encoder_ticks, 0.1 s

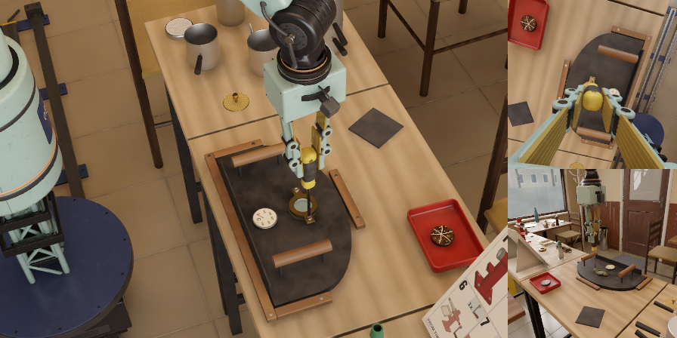R joints 43 37 96 0 47 40, 616 -545 217, 0 0 -100, -99 -12 0, 31. Torso joints 162. Camera 283 -1513 1411, 15 63 -76, 95 -30 -6
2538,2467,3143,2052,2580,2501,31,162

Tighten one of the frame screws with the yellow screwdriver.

2536,2468,3140,2045,2585,2269,20,162
